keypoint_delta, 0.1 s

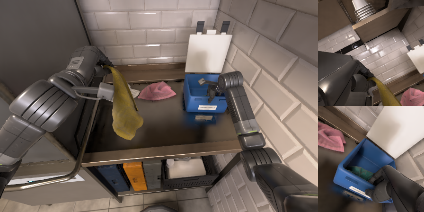R 274 513 549, 0 100 0, 12 0 99, 5, tips 16 34 125, 21 53 125, 4 55 126, -12 56 121, -27 56 110. L -156 225 382, 17 66 73, 7 73 -68, 0, tips 15 -41 125, 22 -52 126, 3 -50 126, -12 -47 122, -28 -49 109. Base. Head -6 46. Camera 1476, 0 72 70, 100 0 0

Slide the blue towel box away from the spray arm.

R501500500500499507500499497t505538481i500495498m500494497r501496499l498493498 L500500500t505460479i496524488m502511494r500499500l500500500 E500500
